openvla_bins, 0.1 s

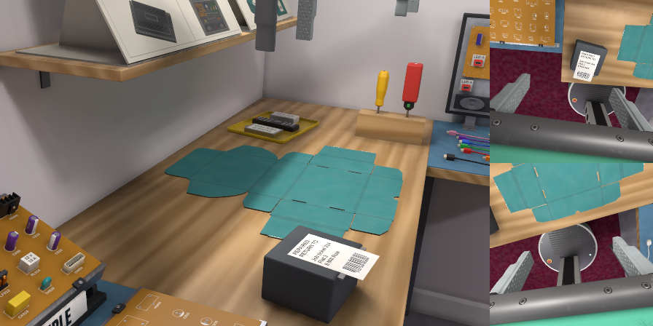R 310 -296 991, -4 93 36, 45 -30 84, 110. L 50 -152 616, -4 93 36, 45 -30 84, 110. Base. Camera 468, 5 -93 -36

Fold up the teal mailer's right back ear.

128 128 128 128 128 128 255 128 128 128 128 128 128 255 129 123 132
